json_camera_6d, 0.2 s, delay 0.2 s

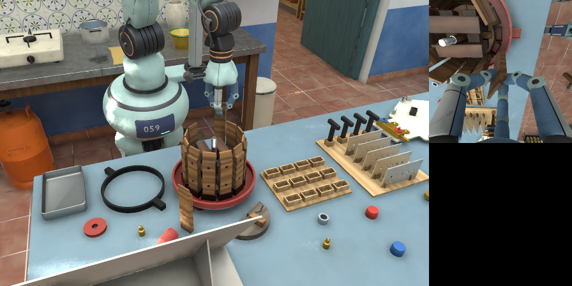R 16 -92 963, 0 83 56, 16 -55 82, 7, tips 0 -15 146, 5 8 142, -5 8 142. Base. Camera 687, 1 -81 -59
{"arm": {"position": [0.016, -0.092, 0.963], "rotation": [-0.987, -0.090, 0.132, 0.160, -0.553, 0.818], "gripper": 0.007, "thumb": [0.000, -0.015, 0.146], "index": [0.005, 0.008, 0.142], "middle": [-0.005, 0.008, 0.142]}, "base": [0.000, 0.000, 0.000]}

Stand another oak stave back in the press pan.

{"arm": {"position": [0.011, -0.069, 0.955], "rotation": [-0.987, -0.097, 0.128, 0.161, -0.552, 0.818], "gripper": 0.029, "thumb": [0.000, 0.017, 0.124], "index": [-0.022, -0.013, 0.115], "middle": [0.023, -0.013, 0.114]}, "base": [0.000, 0.000, 0.000]}
